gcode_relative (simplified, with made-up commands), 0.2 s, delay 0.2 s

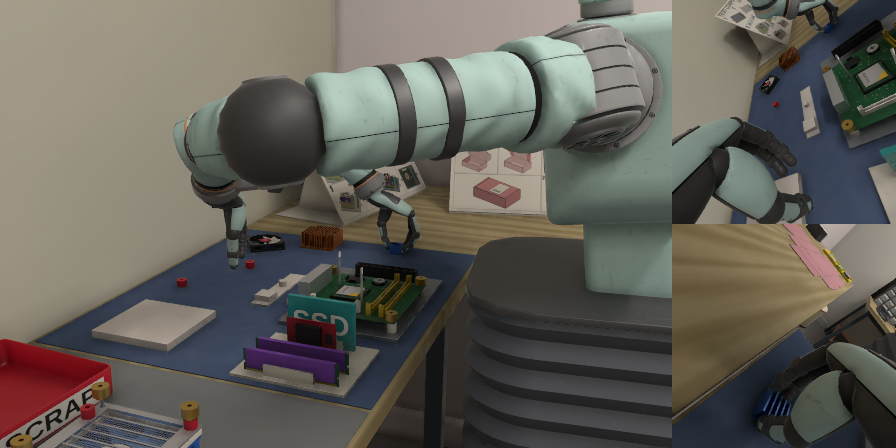R 366 -363 17, 0 0 -100, -100 -8 0, 19, tips 13 22 104, 20 53 106, 6 54 105. L 497 99 130, 0 0 -100, -35 94 0, 28, tips 13 -19 105, 20 -60 106, 6 -59 105. Base. Camera 82 979 449, 28 -92 -27, -96 -29 0

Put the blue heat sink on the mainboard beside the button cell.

T1 G91 G1 X0.5 Y3.0 Z12.8 A0.0 B0.0 C0.0 S4.9
T2 G91 G1 X0.0 Y0.0 Z0.0 A0.0 B0.0 C0.0 S28.0
